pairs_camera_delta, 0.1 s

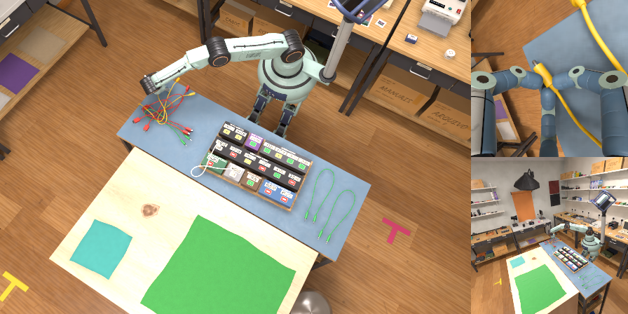R -395 -383 1904, -1 -21 98, -1 98 21, 11, tips 0 -17 133, 13 5 132, -9 3 133. Base. Camera 1626, 2 -38 -92

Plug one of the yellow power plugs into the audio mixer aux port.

position x=+1 y=+0 z=+4 rotation rx=+0.3 ry=+0.2 rz=+0.0 grip=-11 thumb thumb_x=+0 thumb_y=+4 thumb_z=-2 index index_x=-7 index_y=-1 index_z=-2 middle middle_x=+4 middle_y=-1 middle_z=-3 | base forward=+0 left=+0 turn_left=+0.0
